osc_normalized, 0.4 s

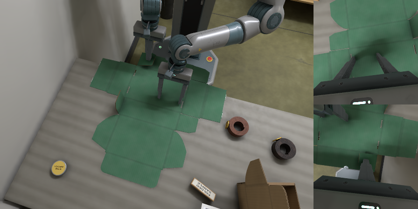R 410 -118 840, 22 0 -98, 0 -100 0, 0. L 574 31 818, 35 0 -94, 0 -100 0, 83. Base. Camera 962 92 1686, -36 -11 -92, -29 96 0

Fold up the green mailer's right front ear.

[-0.018, -0.373, 0.348, -0.002, -0.244, 0.003, 0.99, 0.001, 0.002, -0.001, 0.000, 0.000, 0.000, -0.30, 0.000, 0.000, 0.000]
